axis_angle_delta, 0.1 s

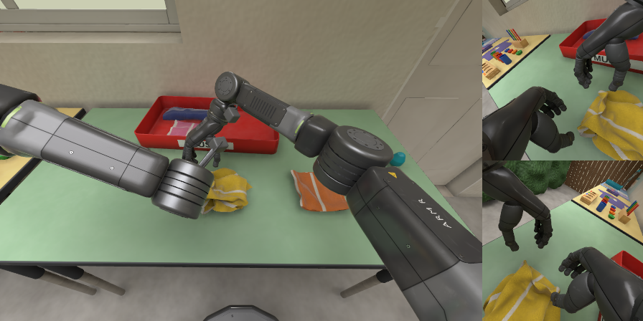R 515 104 92, -23 -8 -97, -17 98 -4, 41, tips 15 19 124, 21 75 125, 4 75 126, -12 76 122, -28 77 109. L 407 130 91, 18 -16 -97, -55 -83 4, 41, tips 15 -19 124, 21 -75 125, 4 -75 125, -13 -75 122, -28 -78 109. Base. Head 0 40. Camera 139 1 516, 68 0 -73, 0 -100 0

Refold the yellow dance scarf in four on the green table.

right position: 0.1 0.0 0.3; gripper: 4.1; thumb: 0.0 -0.1 0.0; index: 0.0 0.0 0.0; middle: 0.0 0.0 0.0; ring: 0.0 0.0 0.0; little: 0.0 0.1 0.0
left position: 0.0 0.0 0.3; rotation: 0.56 0.78 -0.26 0.1; gripper: 4.1; thumb: 0.0 0.0 0.0; index: 0.0 0.0 0.0; middle: 0.0 0.0 0.0; ring: 0.0 0.0 0.0; little: 0.0 0.0 0.0
base: 0.0 0.0 0.0
